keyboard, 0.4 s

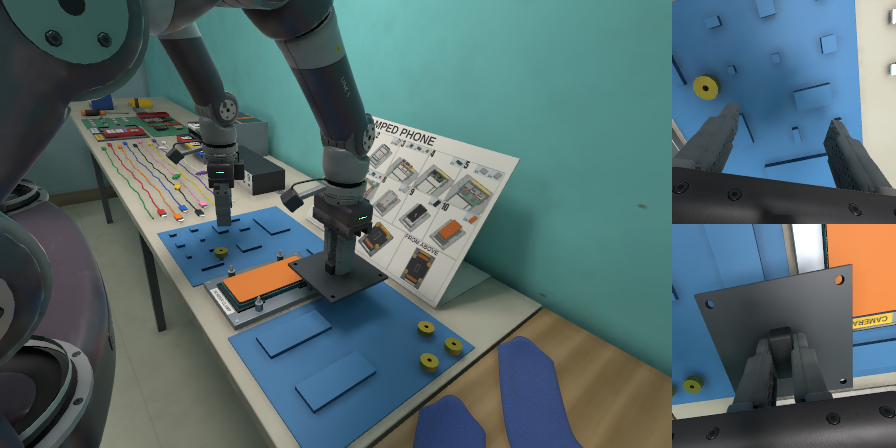R 29 343 524, 1 100 0, -62 1 78, 19. L -220 358 725, 0 100 0, -23 0 97, 82. Base. Camera 421, 3 46 89, 100 -8 0

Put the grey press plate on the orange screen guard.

R> a83 f4 w17 x19
